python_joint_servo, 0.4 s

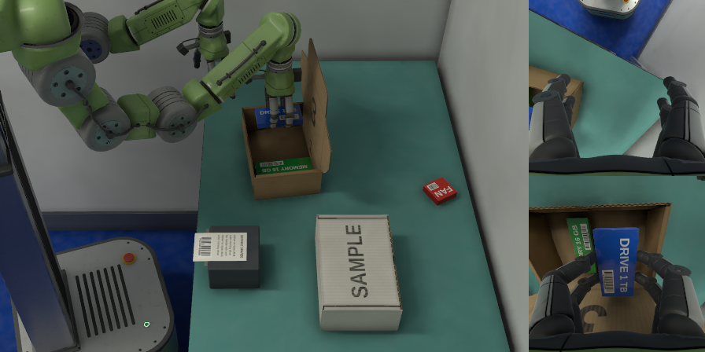R joints -15 19 36 62 110 160 46, 567 -70 119, 0 0 -100, 19 98 0, 50, tips 18 -33 147, 18 33 146, -18 33 146, -18 -33 147. L joints -13 -23 78 61 112 156 43, 455 109 120, 0 0 -100, -12 99 0, 126, tips 18 74 146, 18 -74 147, -18 -74 146, -18 74 146. Torso joints 706. Base. Camera 99 -1330 1355, 22 64 -74, 95 -32 0
right.servo_j([-0.259, 0.334, 0.620, 1.087, 1.911, 2.785, 0.797])
right.gripper.move(0.050)
right.move_thumb(0.018, -0.033, 0.147)
right.move_index(0.018, 0.033, 0.146)
right.move_middle(-0.018, 0.033, 0.146)
right.move_ring(-0.018, -0.033, 0.147)
left.servo_j([-0.235, -0.404, 1.369, 1.060, 1.963, 2.729, 0.747])
left.gripper.move(0.126)
left.move_thumb(0.018, 0.074, 0.146)
left.move_index(0.018, -0.074, 0.147)
left.move_middle(-0.018, -0.074, 0.146)
left.move_ring(-0.018, 0.074, 0.146)
torso.move(0.706)
base.move(0.000, 0.000, 0.000)

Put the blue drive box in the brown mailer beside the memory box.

right.servo_j([-0.259, 0.358, 0.492, 1.160, 1.997, 2.689, 0.882])
right.gripper.move(0.035)
right.move_thumb(0.018, -0.023, 0.145)
right.move_index(0.018, 0.019, 0.143)
right.move_middle(-0.018, 0.019, 0.143)
right.move_ring(-0.018, -0.018, 0.143)
left.servo_j([-0.236, -0.403, 1.369, 1.059, 1.962, 2.729, 0.747])
left.move_thumb(0.018, 0.073, 0.147)
